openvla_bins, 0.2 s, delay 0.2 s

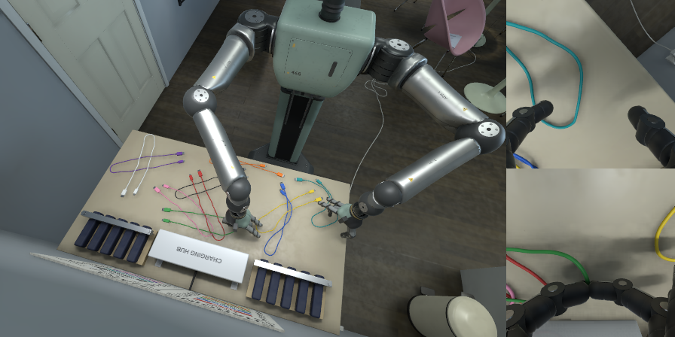R -60 233 928, -5 56 83, 99 16 -5, 0, tips 0 -10 129, 23 87 142, 0 5 131, -23 84 143. L 337 224 931, -16 49 86, 43 82 -38, 73, tips 0 46 145, 23 -102 130, 0 -44 147, -23 -102 129. Base. Camera 966, 5 -46 -89

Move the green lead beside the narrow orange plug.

118 120 116 128 128 128 0 128 128 128 128 130 127 128 128 128 128 133 125 128 128 128 128 128 128 147 128 128 128 128 128 128 128 128 128 128 128 128 128 128 128
